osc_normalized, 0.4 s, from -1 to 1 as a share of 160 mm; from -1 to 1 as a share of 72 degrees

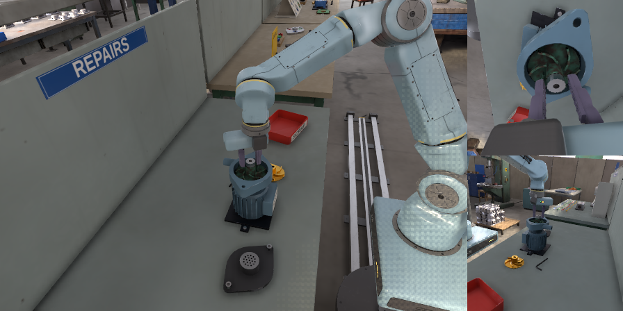R 527 61 186, 0 1 -100, 88 48 1, 31. Camera 388 629 648, 26 -75 -61, -96 -29 -6

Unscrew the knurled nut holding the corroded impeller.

[-0.012, 0.078, -0.004, 0.002, 0.008, -0.628, 0.14]
